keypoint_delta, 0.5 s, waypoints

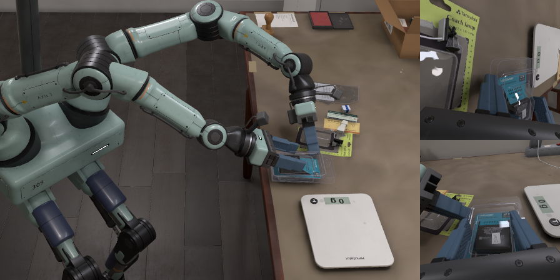R 228 979 1161, 93 35 7, 11 -9 -99, 64. L 285 1010 1222, 21 74 -64, -20 -61 -77, 0. Camera 1034, 1 63 78, 100 -2 0

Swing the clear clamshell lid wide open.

R496513477504446516512462536 L492500511509484488507492492
